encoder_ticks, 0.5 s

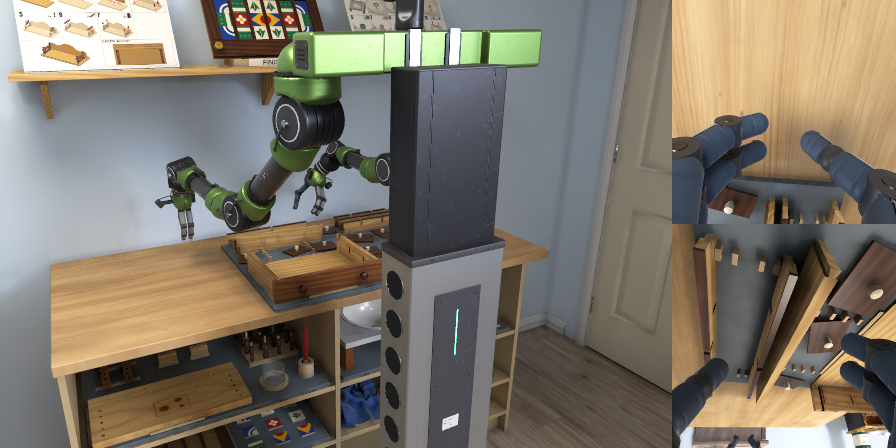R joints -3 49 45 39 -64 165, 759 -46 134, -19 46 -87, -93 -37 1, 84, tips 0 -51 145, 12 50 147, -12 50 147. L joints 16 40 65 12 -68 162, 737 397 119, -2 0 -100, 100 -2 -2, 24, tips 0 21 146, 12 -20 147, -12 -20 147. Torso joints 676. Base. Camera -1001 706 723, 85 -42 -32, -45 -89 -1
2009,2607,2564,2490,1317,3927,84,0,-51,145,12,50,147,-12,50,147,2234,2503,2790,2180,1279,3892,24,0,21,146,12,-20,147,-12,-20,147,676,0,0,2048

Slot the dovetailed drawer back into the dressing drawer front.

2009,2607,2564,2490,1316,3926,84,0,-52,146,12,50,147,-12,50,147,2233,2503,2790,2179,1279,3892,24,0,21,146,12,-20,147,-12,-20,147,676,0,-110,2052
